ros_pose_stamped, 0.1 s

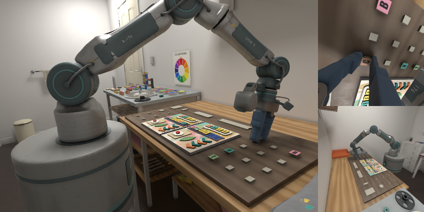R 621 -77 35, -27 -8 -96, -91 -29 28, 24. Camera 186 -606 319, 17 96 -23, 98 -19 -7
pose: {position: {x: 0.6215, y: -0.0772, z: 0.0352}, orientation: {x: 0.798, y: -0.585, z: -0.086, w: 0.115}}
gripper: {position: 0.0240}

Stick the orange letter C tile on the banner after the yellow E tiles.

pose: {position: {x: 0.6160, y: -0.0744, z: 0.0477}, orientation: {x: 0.799, y: -0.586, z: -0.082, w: 0.108}}
gripper: {position: 0.0203}
